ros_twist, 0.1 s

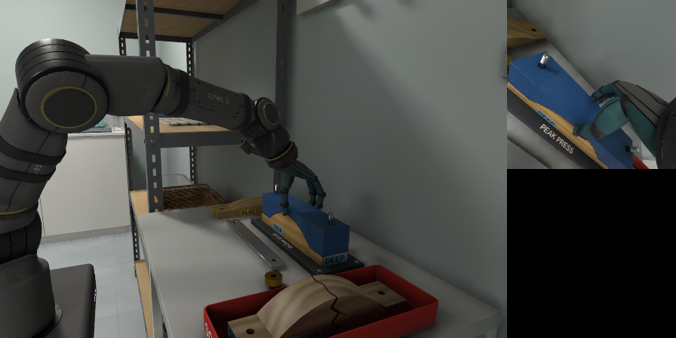R 581 -1 897, -1 0 -100, 100 1 -1, 51, tips 13 8 105, 18 72 106, 4 72 106. Base. Camera 229 -571 1118, 39 90 -20, 92 -40 1

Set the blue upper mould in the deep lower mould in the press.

twist: {linear: {x: 0.000, y: -0.001, z: 0.011}, angular: {x: 0.00, y: 0.00, z: 0.00}}
gripper: {position: 0.053}
thumb: {thumb_x: 0.000, thumb_y: 0.000, thumb_z: 0.000}
index: {index_x: 0.001, index_y: 0.016, index_z: 0.002}
middle: {middle_x: -0.001, middle_y: 0.013, middle_z: 0.001}
cmd_vel: {linear: {x: 0.000, y: 0.000}, angular: {z: 0.00}}
